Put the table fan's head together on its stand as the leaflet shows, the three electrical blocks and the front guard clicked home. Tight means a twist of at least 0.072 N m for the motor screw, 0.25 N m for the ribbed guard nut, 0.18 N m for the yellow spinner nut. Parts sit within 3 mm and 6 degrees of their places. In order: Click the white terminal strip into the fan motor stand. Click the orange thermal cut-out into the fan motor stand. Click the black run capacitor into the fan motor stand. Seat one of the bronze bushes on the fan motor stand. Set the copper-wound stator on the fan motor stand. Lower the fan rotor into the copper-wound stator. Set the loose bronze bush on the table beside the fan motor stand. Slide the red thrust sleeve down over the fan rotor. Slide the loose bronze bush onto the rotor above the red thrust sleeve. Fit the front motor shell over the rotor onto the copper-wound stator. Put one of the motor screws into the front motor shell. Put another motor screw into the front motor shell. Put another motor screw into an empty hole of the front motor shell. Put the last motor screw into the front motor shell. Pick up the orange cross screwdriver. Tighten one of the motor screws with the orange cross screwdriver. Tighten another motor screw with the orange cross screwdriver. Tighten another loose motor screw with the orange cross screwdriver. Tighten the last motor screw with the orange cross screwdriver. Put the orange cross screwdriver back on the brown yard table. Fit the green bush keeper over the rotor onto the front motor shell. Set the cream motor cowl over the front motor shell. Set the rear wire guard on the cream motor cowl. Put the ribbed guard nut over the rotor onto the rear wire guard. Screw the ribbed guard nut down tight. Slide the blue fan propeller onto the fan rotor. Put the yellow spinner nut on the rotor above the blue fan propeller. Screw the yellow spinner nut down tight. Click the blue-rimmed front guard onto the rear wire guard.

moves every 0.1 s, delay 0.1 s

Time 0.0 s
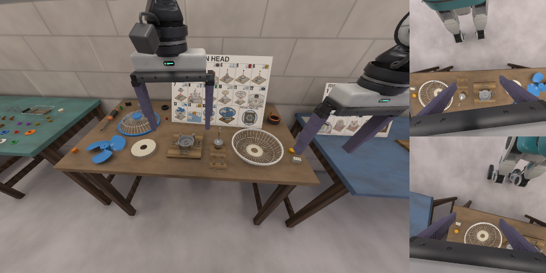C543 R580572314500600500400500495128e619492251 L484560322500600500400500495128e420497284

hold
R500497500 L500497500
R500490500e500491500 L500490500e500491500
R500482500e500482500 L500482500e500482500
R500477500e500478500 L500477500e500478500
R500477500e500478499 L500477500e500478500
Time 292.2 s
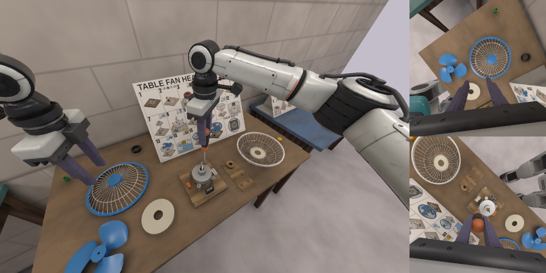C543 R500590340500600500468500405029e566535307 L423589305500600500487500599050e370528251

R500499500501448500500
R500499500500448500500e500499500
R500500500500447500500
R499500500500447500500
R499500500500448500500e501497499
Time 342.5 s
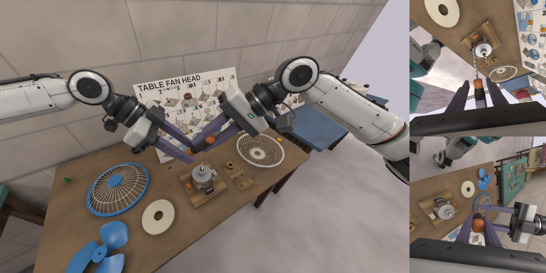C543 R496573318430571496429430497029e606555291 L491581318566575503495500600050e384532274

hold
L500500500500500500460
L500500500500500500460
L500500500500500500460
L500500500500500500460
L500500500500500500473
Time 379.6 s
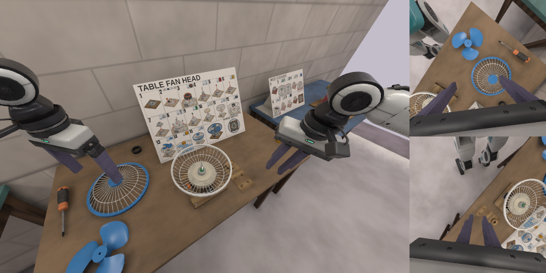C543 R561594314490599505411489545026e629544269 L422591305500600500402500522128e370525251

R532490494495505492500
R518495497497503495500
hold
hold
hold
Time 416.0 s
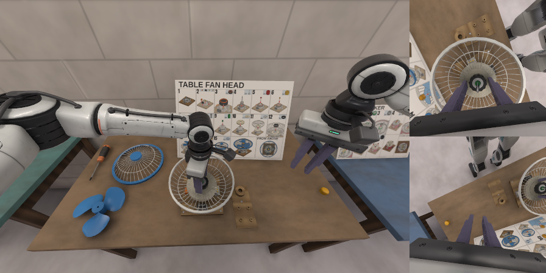C543 R572591312500600500413500550026e629543268 L497622316500600501483501401062e426538299

hold
L500500499500500500460
L500500499500500500460
L500500500500500500460
hold
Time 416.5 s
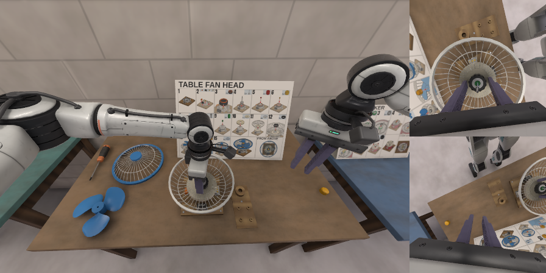C543 R572591312500600500413500550026e629543268 L497622316500600501487501401062e426538299

L500500500500500500460
L500500500500500500490
L500500500500500500490
L500500500500500500490
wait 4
L500500500500523500500
L500500500500546500500e500499500
L500500500500554500500
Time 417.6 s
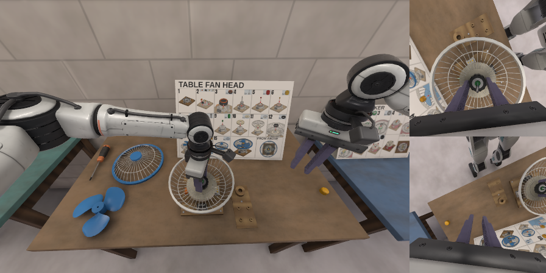C543 R572591312500600500413500550026e629543267 L497622316500600501465501407051e425538299

L500500500500555500500
L500500500500555500500e501498500
L500500500500555500500
L500500500500555500500
L500500500500555500500
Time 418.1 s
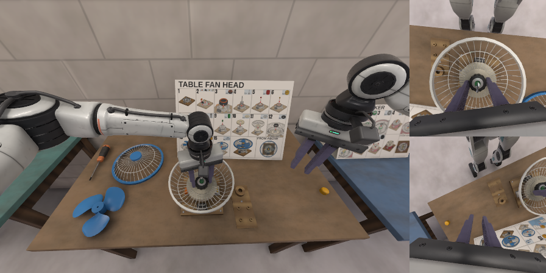C543 R572591312500600500413500550026e629542267 L497622316501600500400501492051e425538299

L500500500500555500500e500500500
L499500500500554500500
L499500500500554500500
L499500500500555500500e501499500
L499500500500555500500
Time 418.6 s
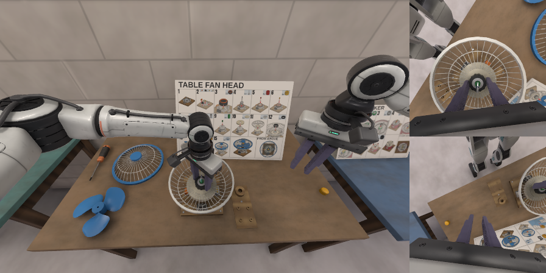C543 R572591312500600500413500550026e629543267 L497623316500600499434501575051e426539299

L499500500500555500500
L499500500500555500500e501498500
L499500500500554500500
L499500500500554500500
L499500500500555500500
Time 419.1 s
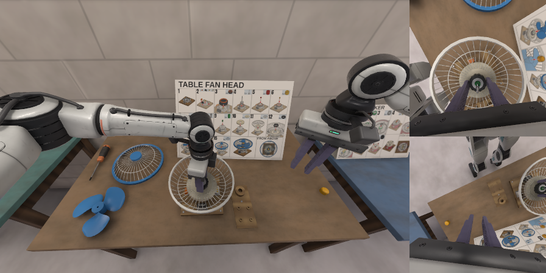C543 R572591312500600500413500550026e629543268 L498622316500600499530501595051e426538299

L499500501500555500500e500500500
L499500501500555500500
L499500501500555500500
L499500501500554500500e498498499
L499500501500554500500
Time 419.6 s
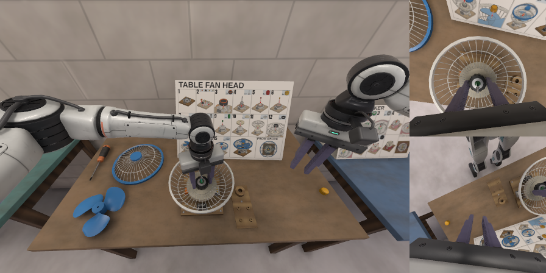C543 R572591312500600500413500550026e629543268 L497623316499600500597501523051e426540299

L499500501500555500500
L499500501500555500500e499500500
L499500501500555500500
L500500501500555500500e498499500
L500500501500551500511
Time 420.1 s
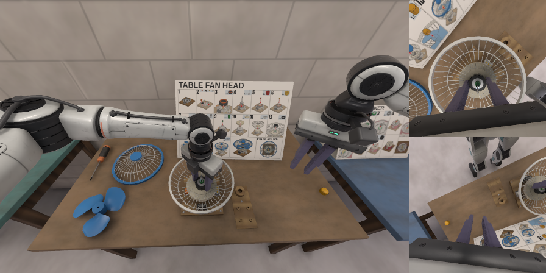C543 R572591312500600500413500550026e629543267 L497623316499600500570501428051e426540299

L500500501500532500500
hold
hold
hold
hold
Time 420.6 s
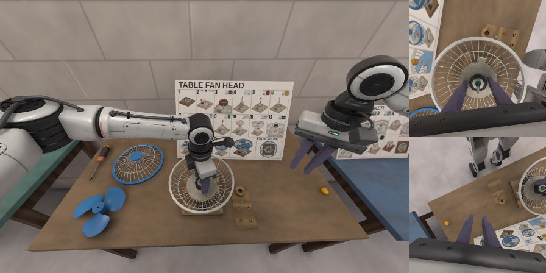C543 R572591312500600500413500550026e629543267 L497623316500600501538501407062e426540299

L500500499500497500500
L500500499500478500500e500498501
L500500500500457500500
L501500500500448500500e500499501
L501500500500446500500
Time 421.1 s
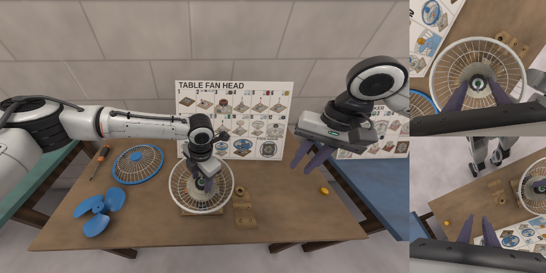C543 R572591312500600500413500550026e629543267 L497623316499600500573501431062e426540299

L500500500500446500500e500499501
L500500500500446500500
L500500500500446500500
Re500501500 L500500500500446500500e500499500
L500500500500446500500
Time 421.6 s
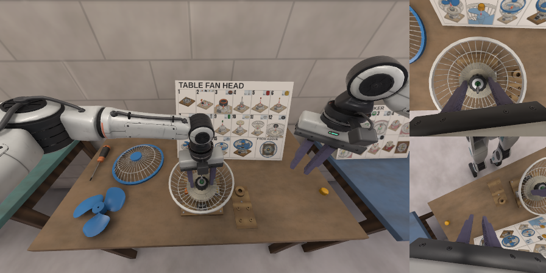C543 R572591312500600500414500550026e629543267 L497624316500600500593500536062e426540299

L500500500500446500500
L500501500500446500500e500499501
L500500501500446500500
L501499501500446500500
Re500499500 L500500500500446500500e500499500
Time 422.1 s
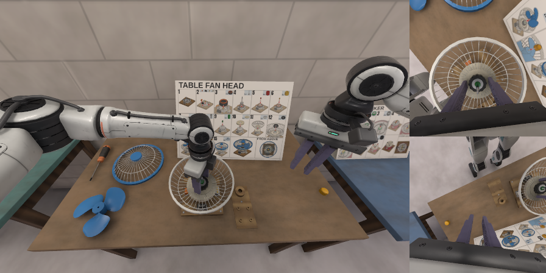C543 R572591312500600500413500550026e629543267 L497623316500600500529500596062e426540299

L500500500500446500500
L500500500500446500500
Re500499500 L500500500500446500500e500499500
Re500503500 L500500500500450500500
L500500500500468500500
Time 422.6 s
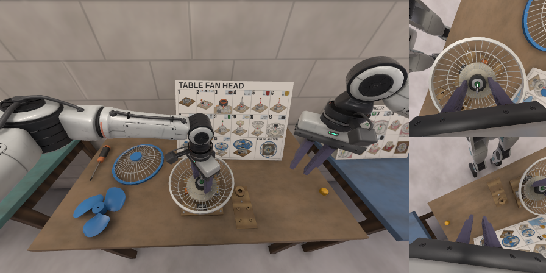C543 R572591312500600500413500550026e629543267 L497623316500600500434500575062e426540299

hold
hold
L500500500500500500460
L500500500500500500460
L500500500500500500460
L500500500500500500460
